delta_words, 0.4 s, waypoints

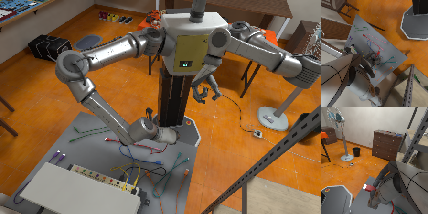R 75 759 465, 6 90 44, 98 3 -21, 3, tips 18 37 122, 19 64 123, 7 49 67, -11 47 60. L 219 519 482, 40 69 -60, 82 -56 -9, 15, tips 16 -29 122, 18 -73 124, 7 -47 80, -11 -44 71. Base. Camera 923, 3 76 65, 100 -4 0

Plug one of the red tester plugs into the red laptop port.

R left 1 tipaway 0 close 3t501508497i502491496m500500500r500500500 L left 39 down 123 near 32 tipnear 9 cw 19 tipright 24t500500500m499500500r500500500 B500500500
